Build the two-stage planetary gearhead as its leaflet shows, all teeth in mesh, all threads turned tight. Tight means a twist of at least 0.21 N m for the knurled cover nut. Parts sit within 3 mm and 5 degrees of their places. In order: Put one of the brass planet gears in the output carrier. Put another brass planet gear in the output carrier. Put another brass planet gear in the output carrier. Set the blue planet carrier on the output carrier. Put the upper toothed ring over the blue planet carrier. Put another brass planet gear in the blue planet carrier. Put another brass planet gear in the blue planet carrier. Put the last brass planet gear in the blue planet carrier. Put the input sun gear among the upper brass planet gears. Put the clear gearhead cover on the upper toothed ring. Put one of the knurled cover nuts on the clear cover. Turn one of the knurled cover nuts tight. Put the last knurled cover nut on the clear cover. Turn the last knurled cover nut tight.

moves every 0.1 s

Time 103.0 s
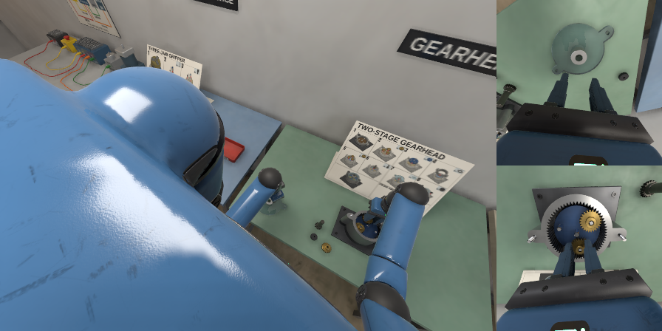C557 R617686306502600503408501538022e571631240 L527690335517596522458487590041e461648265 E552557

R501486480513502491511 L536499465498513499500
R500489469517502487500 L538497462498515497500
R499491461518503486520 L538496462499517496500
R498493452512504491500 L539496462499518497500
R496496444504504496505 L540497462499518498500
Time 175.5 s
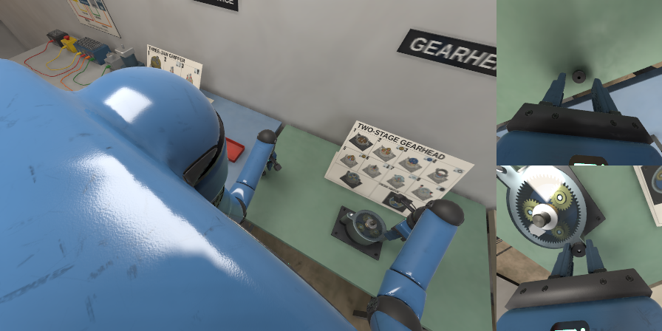C557 R630685292500600500593500536027e576633233 L516703374500600500407500462050e484647301 E552557

R500501500500558500500
R500501500500556501510
R500501500500540501507
R500500500500523500500
R500500500500511500500
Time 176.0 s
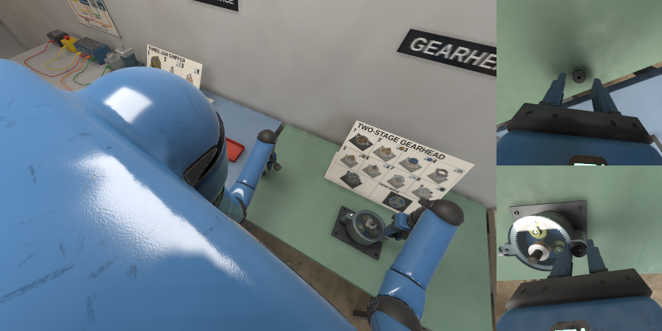C557 R630685292500600500591500458029e576633233 L516703374500600500407500462050e484647301 E552557

R500500500
hold
hold
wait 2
R500500500500475500500
R500500500500451500500
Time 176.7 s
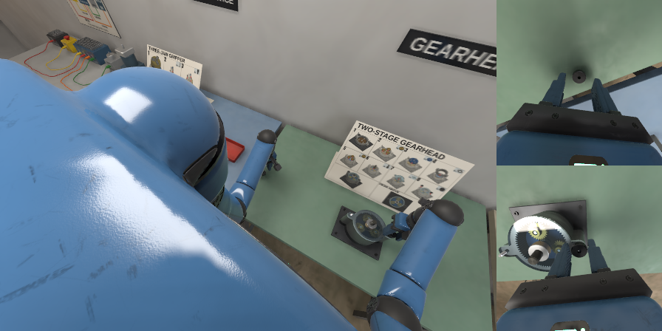C557 R630685292500600500594500466034e576633233 L516703374500600500407500462050e484647301 E552557

R500500500500443500500
R499499500500443500500
R499499499500443500500
R500500499500443500500
R500500500500443500500
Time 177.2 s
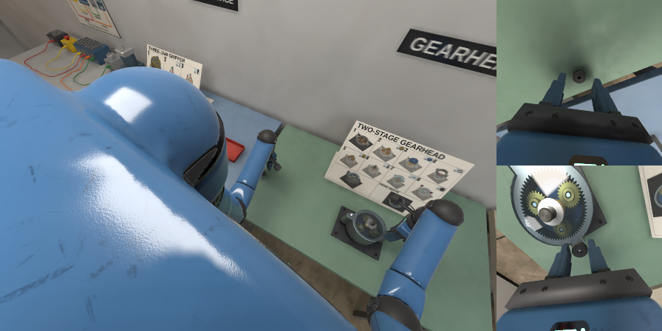C557 R630685292500600500574500567034e576633233 L516703374500600500407500462050e484647301 E552557

R500500500500443500500
R500500500500442500500
R500500500500442500500
R500499500500443500500
R500499500500443500500
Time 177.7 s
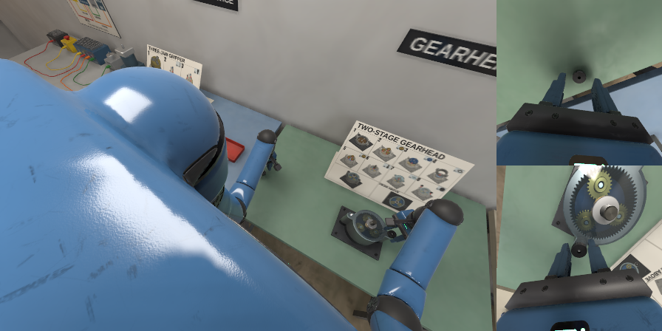C557 R630685292500600500474500597034e576633233 L516703374500600500407500462050e484647301 E552557

R500500500500443500500
R500500499500443500500
R499500499500442500500
R499500500500442500500
R500499500500443500500
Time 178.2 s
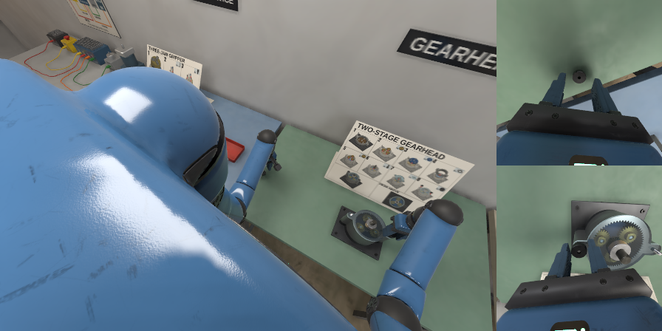C557 R629685292500600500402500521034e576633233 L516703374500600500407500462050e484647301 E552557

R500499500500443500500
R500500500500443500500
R500500500500443500500
R500500500500442500500
R500500500500442500500
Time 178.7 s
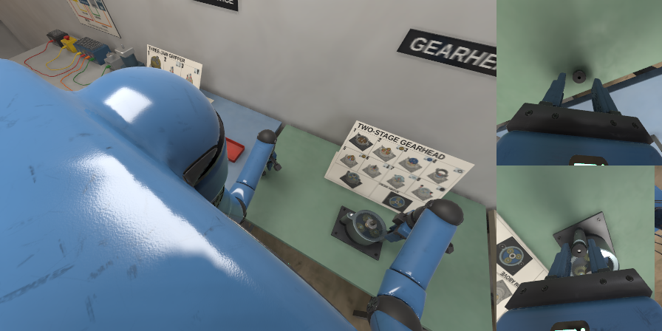C557 R630685292500600500428500430034e576633233 L516703374500600500407500462050e484647301 E552557

R500499500500443500500
R500499500500446500484
R500500500500460500500
R499500499500477500500
R499500499501490500500
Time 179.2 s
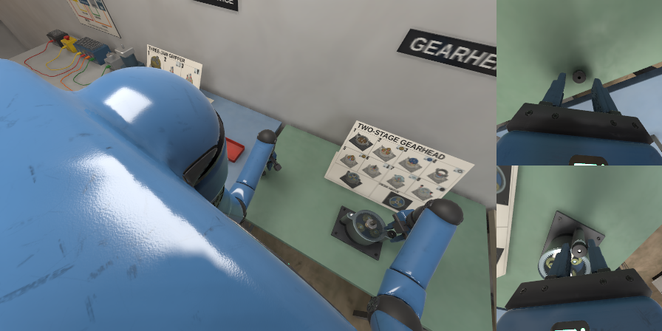C557 R630685292500600500514500401034e576633233 L516703374500600500407500462050e484647301 E552557

R500500500
R501499500500500500500
R500499500
hold
hold
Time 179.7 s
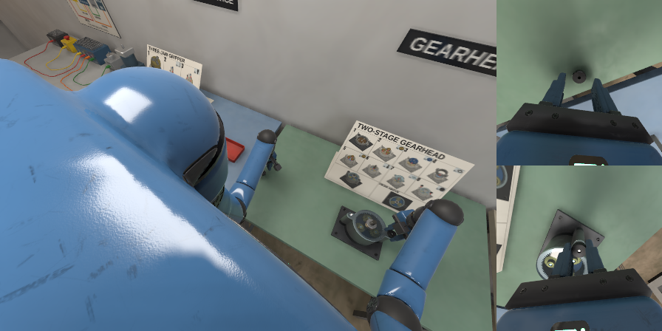C557 R630685292500600500516500401026e576633233 L516703374500600500407500462050e484647301 E552557

hold
R500500500500524500500
R500500500500549500500
R500500500500557500500
R500500500500557500500
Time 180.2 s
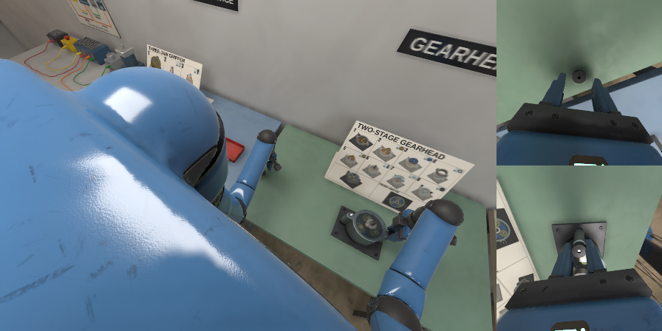C557 R630685292500600500450500413026e576633233 L516703374500600500407500462050e484647301 E552557

R500500500500557500500
R500500500500557500500
R500500500500558500500
R500500500500558500500
R500500500500557500500
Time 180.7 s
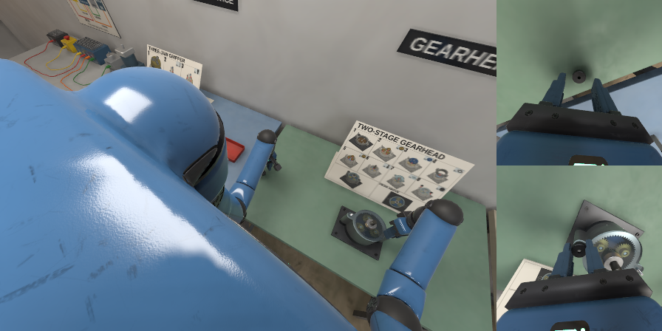C557 R630685292500600500400500505026e576633233 L516703374500600500407500462050e484647301 E552557

R500500500500557500500
R500500500500557500500
R500500500500558500500
R500500500500558500500
R500499500500557500500
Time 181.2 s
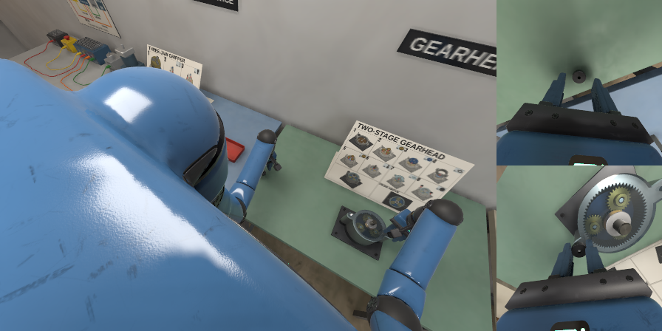C557 R630685292500600500458500591026e576633233 L516703374500600500407500462050e484647301 E552557

R500499500500557500500
R500499500500558500500
R500499500500558500500
R500499500500557500500
R500499500500557500500
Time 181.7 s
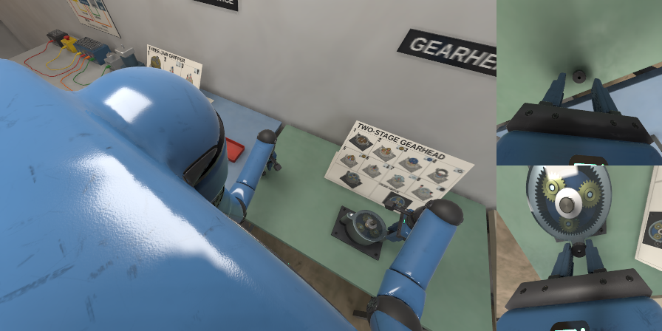C557 R630685292500600500552500585026e576633233 L516703374500600500407500462050e484647301 E552557

R500499500500558500500
R500499500500558500500
R500499500500557500500
R500499500500557500500
R500499500500555500510
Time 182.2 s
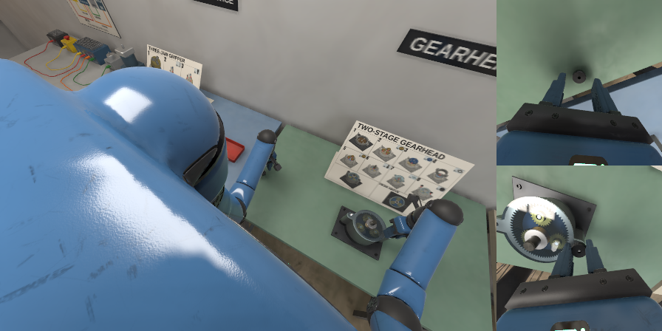C557 R630685292500600500598500482026e576633233 L516703374500600500407500462050e484647301 E552557

R500499500500540500508
R500499500500523500500
R500499500500510500500
R499500499500503500500
hold
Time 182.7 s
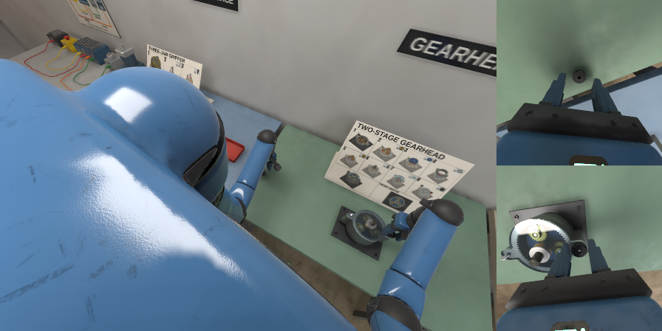C557 R630685292500600500588500452034e576633233 L516703374500600500407500462050e484647301 E552557

hold
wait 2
R500500500500477500500
R500500500500454500500
R500499500500446500500
R500499500500445500500
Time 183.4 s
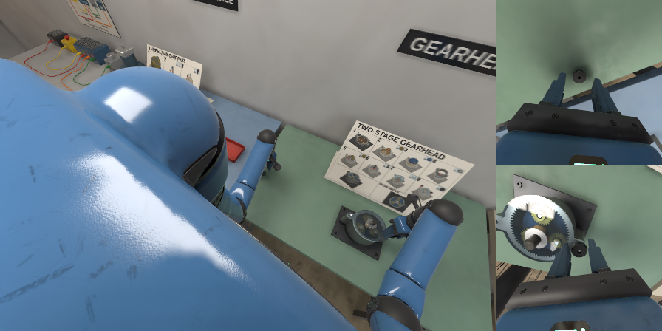C557 R630685292500600500600500505034e576633233 L516703374500600500407500462050e484647301 E552557

R500500500500445500500
R500500500500446500500
R500500500500445500500
R500499500500445500500
R500500500500446500500
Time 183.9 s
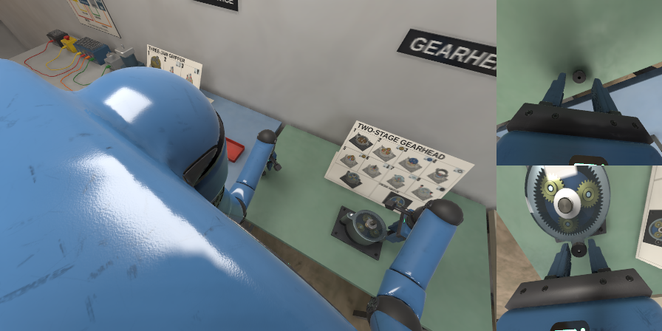C557 R630685292500600500545500589034e576633233 L516703374500600500407500462050e484647301 E552557

R500500500500446500500
R499500499500445500500
R499499499500445500500
R500499500500446500500
R500499500500446500500
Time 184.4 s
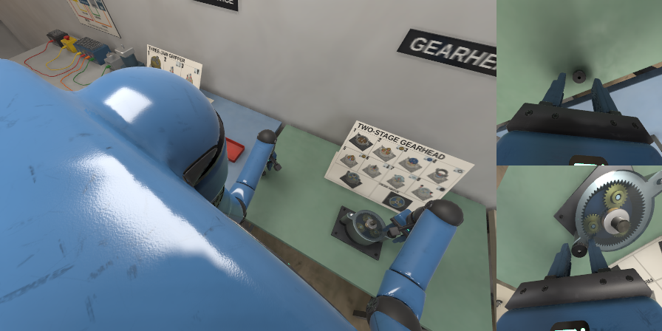C557 R630685292500600500446500584034e576633233 L516703374500600500407500462050e484647301 E552557

R500500500500445500500
R500500500500445500500
R500500500500446500500
R500500499500446500500
R500500500500445500500
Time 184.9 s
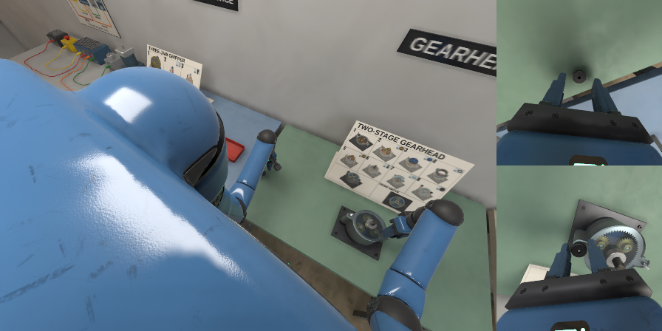C557 R630685292500600500400500496034e576633233 L516703374500600500407500462050e484647301 E552557

R500499500500445500500
R500499500500446499500
R500500499500446499500
R499500500500445500500
R500499500500445500500
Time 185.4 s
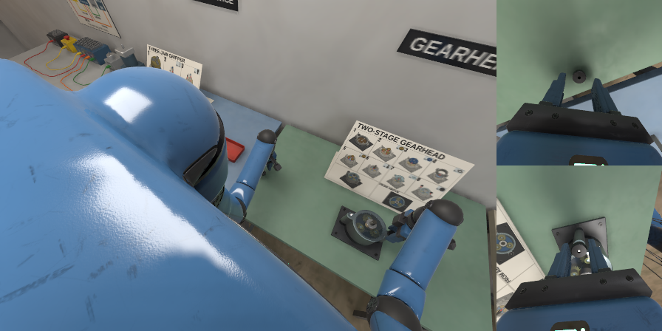C557 R630685292500600500444500417034e576633233 L516703374500600500407500462050e484647301 E552557

R500500500500445500500
R500500500500448500466
R500500500500462500500
R500500500500478500500
R499500500500490500500
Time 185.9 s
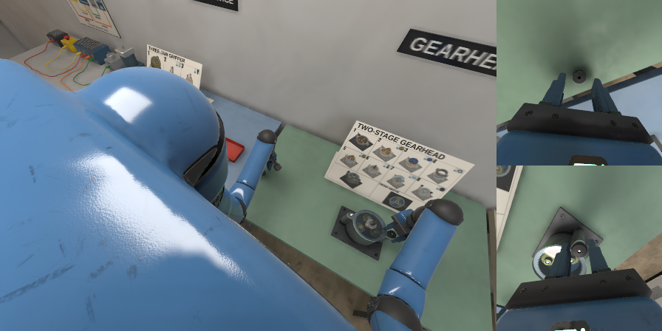C557 R630685292500600500530500405029e576633233 L516703374500600500407500462050e484647301 E552557

hold
R499499500
hold
hold
hold
R499499500500523500500
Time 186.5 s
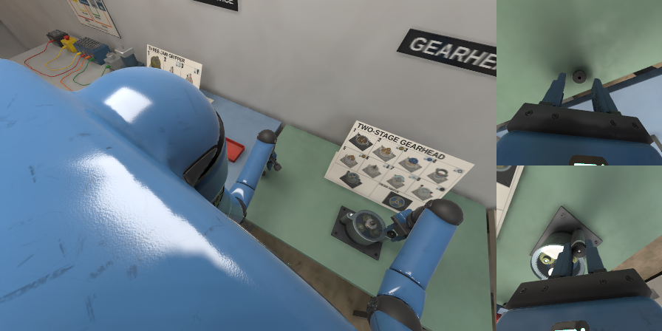C557 R630685292500600500528500404026e576633233 L516703374500600500407500462050e483647301 E552557

R499499500500545500500
R499499500500553500500
R499499500500554500500
R499499500500554500500
R499499500500553500500
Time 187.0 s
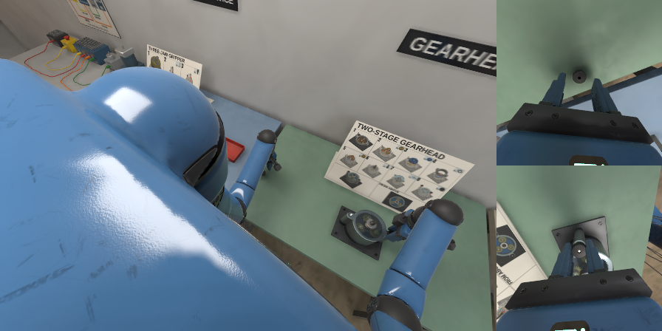C557 R630685292500600500442500419026e576633233 L516703374500600500407500462050e483647301 E552557

R499499500500553500500
R499499500500554500500
R500499500500554500500
R500499500500553500500
R500499500500553500500
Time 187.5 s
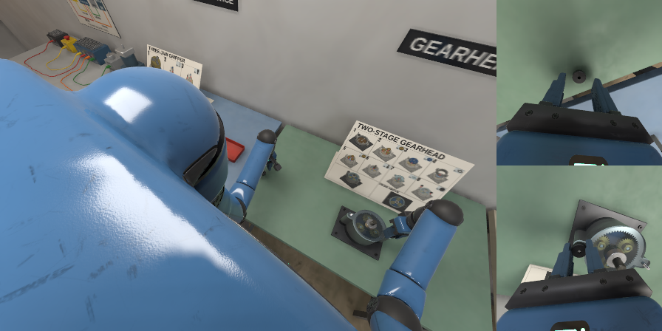C557 R630685292500600500401500517026e576633233 L516703374500600500407500462050e484647301 E552557

R500499500500554500500
R500499500500554500500
R500499500500553500500
R500499500500554500500
R500499500500554500500
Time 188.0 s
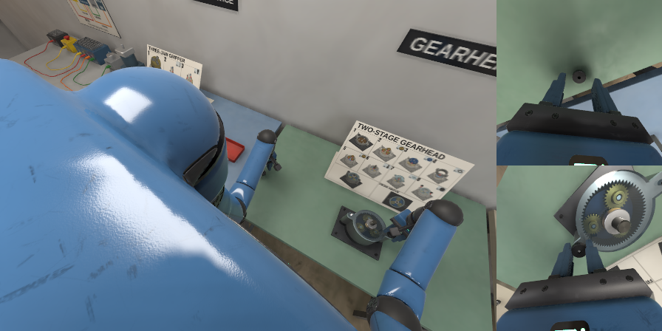C557 R630685292500600500454500589026e576633233 L516703374500600500407500462050e484647301 E552557

R500499500500553500500
R500499500500553500500
R500499500500554500500
R500499500500552500500
R500499500500542500500
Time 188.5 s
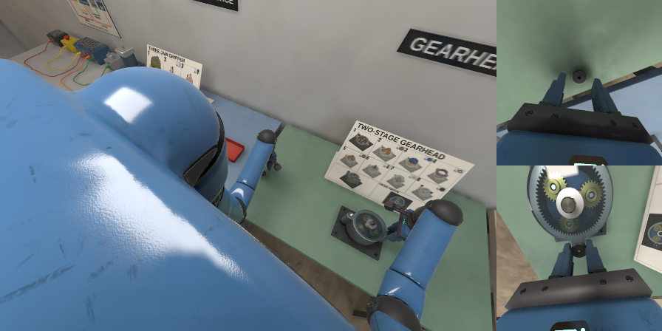C557 R630685292500600500557500582026e576633233 L516703374500600500407500462050e484647301 E552557

R500499500500532500500
R500498500500528500500
R500498500500527500500
R500499500500526500500
R500499500500527500500
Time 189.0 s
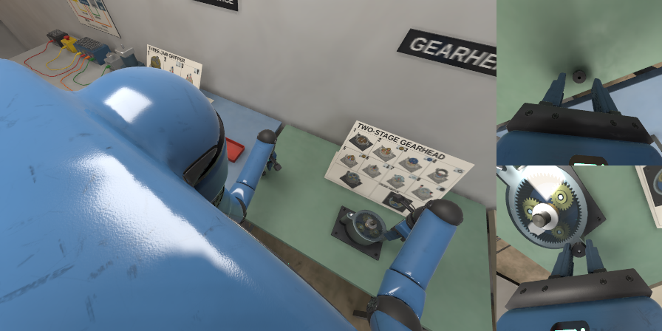C557 R630685292500600500590500544026e576633233 L516703374500600500407500462050e484647301 E552557

R500499500500527500500
R500499500500527500500
R500499500500528500500
R500499499500527500500
R500499499500517500500
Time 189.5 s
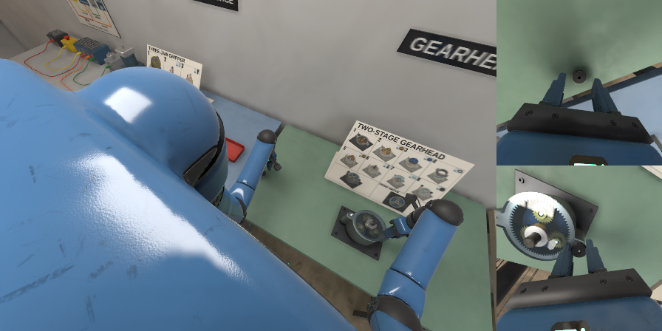C557 R630685292500600500600500498027e576633233 L516703373500600500407500462050e484647300 E552557

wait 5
R500498500
hold
hold
R500498500500507500500
R500498500500515500500
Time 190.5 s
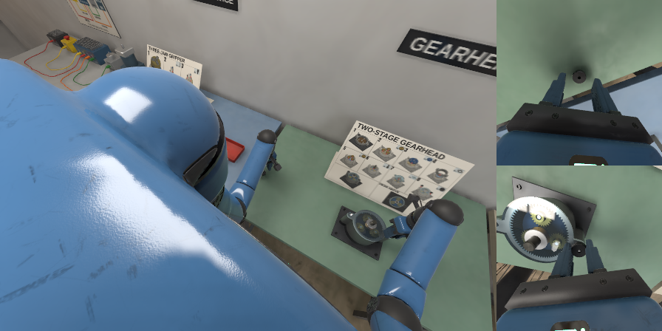C557 R630685292500600500600500492026e576633233 L516703373500600500407500462050e484647301 E552557

R500498500500518500500
R500498499500517500500
R500498499500511499500
hold
R500498500500502500500
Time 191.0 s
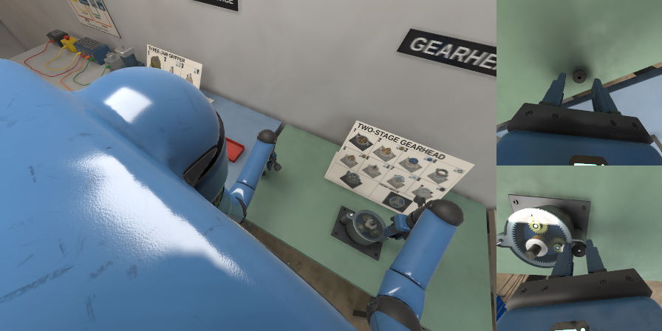C557 R630685292500600500596500471026e576633233 L516703373500600500407500462050e484647301 E552557

hold
R500498500500503500500
R500498500500509500500
R500498500500514500500
R500498499500511500500
hold
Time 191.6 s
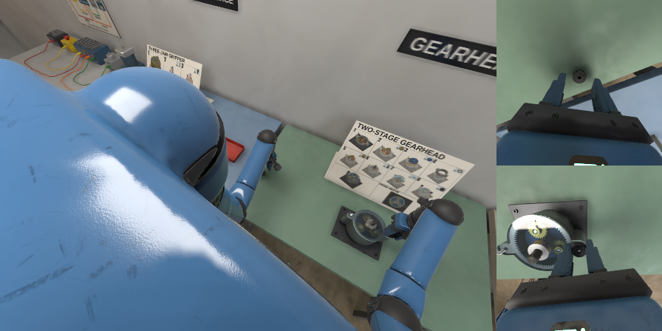C557 R630685292500600500591500459027e576633233 L516703373500600500407500462050e484647300 E552557

hold
R499499500500501500510
R499499500500501500507
hold
hold
hold
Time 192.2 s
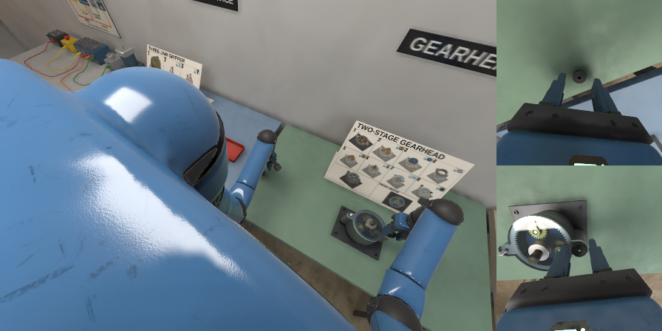C557 R630685292500600500591500458034e576633233 L516703374500600500407500462050e484647301 E552557

R500499499
R500500499500500500500
hold
hold
hold
R500495500 L501508499500499500488
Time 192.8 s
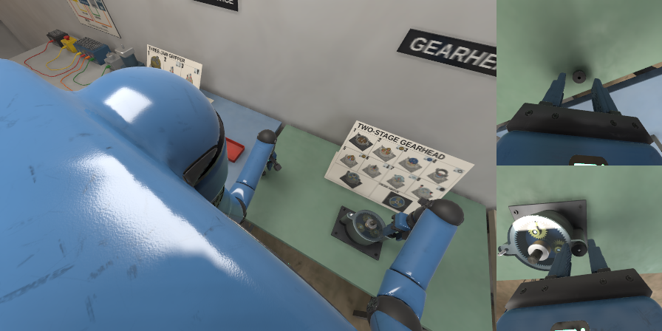C557 R630685292500600500591500458034e576633233 L516703374500600500407500462050e484647301 E552557

R500491500 L501516499
R500487500 L500515499500500500500
R500485499501500499500 L500510499
R504480493505498495500 L500505499500500500480
R509475485508497492500
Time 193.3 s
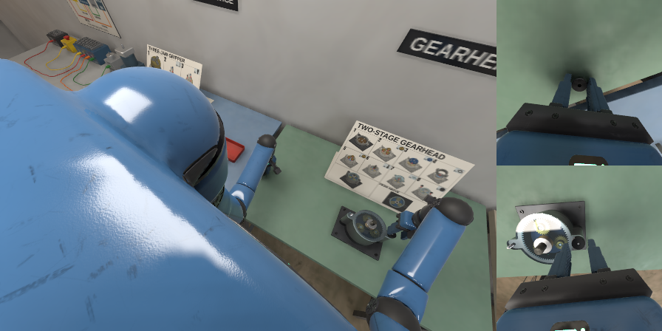C557 R630677291503600503591498459034e575634231 L516709373500600500408500462028e484647300 E552557

R513471473505495493500
R516470464502494495500
R517473466504495492500
R516479474507496488500
R512485483508497488500
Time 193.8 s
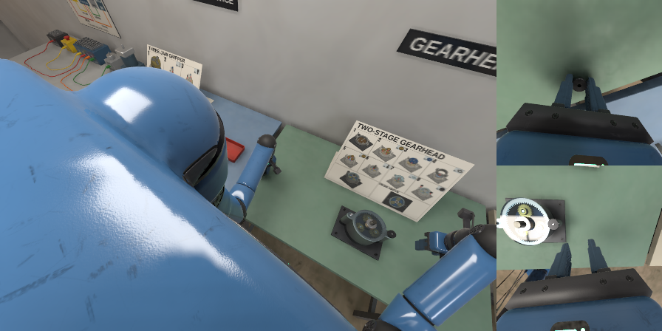C557 R638663277516598513593489466034e572640221 L516709373500600500408500462027e484647300 E552557

R507490489506499490500
R504494494503499494500
R503496496502499497500
R502498498501500499500
L500500500
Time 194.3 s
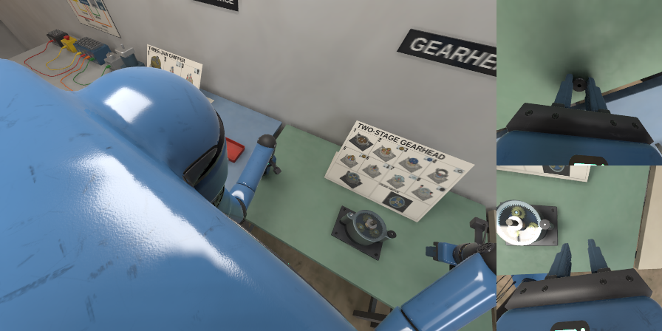C557 R641659272528593522592480467034e569643216 L516709373500600500408500462027e484647300 E552557

hold
hold
L500496500
L501491499501500499500
L510487494503498498500
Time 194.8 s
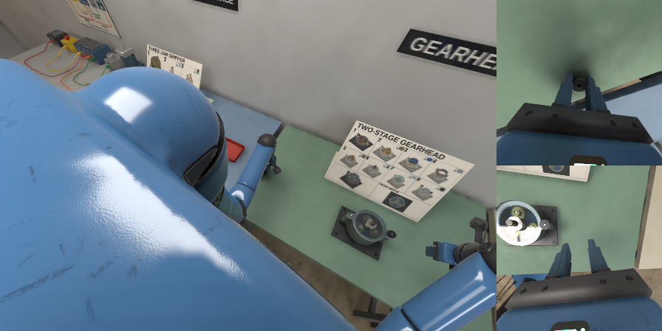C557 R641659272528593522592480467034e569643216 L517707373500600500408500462027e484647300 E552557

L520485487506495497500
L531482481510493493500
R500500499 L538481476512491489500
L541481473511490487500
L543481472509490486500
